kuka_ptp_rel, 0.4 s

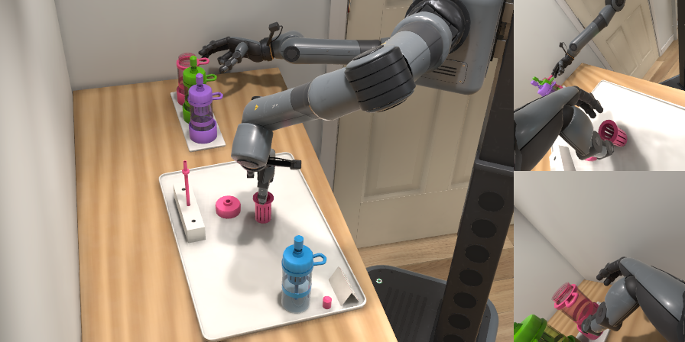R joints 8 7 -16 84 25 -12 65, 676 -99 99, 51 82 -25, 85 -52 0, 76, tips 17 1 124, 28 93 125, 6 93 125, -13 40 67. L joints 30 108 -64 124 136 -34 -82, 361 340 96, 1 0 -100, -27 96 0, 56, tips 17 -11 123, 27 -83 125, 6 -83 125, -13 -41 67. Torso joints 770. Camera -85 1511 1183, 28 -72 -64, -93 -37 0

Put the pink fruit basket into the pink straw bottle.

R: PTP_REL {A1 0.08, A2 -0.04, A3 0.01, A4 -0.12, A5 -0.01, A6 0.01, A7 -0.01}
R: GRIP(76.5)
L: PTP_REL {A1 -0.98, A2 -2.71, A3 -0.74, A4 -1.73, A5 -2.68, A6 0.89, A7 0.61}
L: GRIP(56.1)
